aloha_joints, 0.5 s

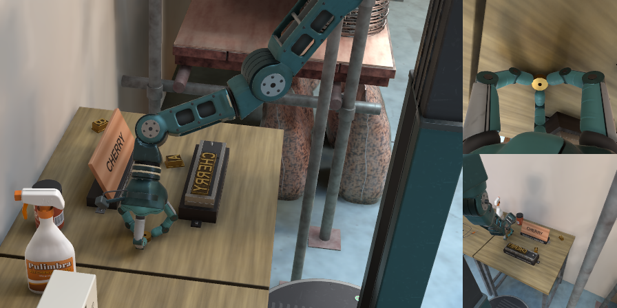R joints -21 27 45 42 -62 95, 477 224 750, 0 0 -100, -2 -100 0, 26, tips 0 -21 137, 19 11 136, -19 11 136. Torso joints 749. Camera 227 1406 1791, 5 -83 -56, -99 -11 6
[-0.367, 0.474, 0.783, 0.740, -1.090, 1.657, 0.18, 0.000, -0.021, 0.137, 0.019, 0.011, 0.136, -0.019, 0.011, 0.136, 0.749]

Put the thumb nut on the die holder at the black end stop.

[-0.367, 0.473, 0.785, 0.740, -1.091, 1.658, 0.04, 0.000, -0.005, 0.126, -0.003, -0.001, 0.120, 0.003, -0.001, 0.120, 0.749]
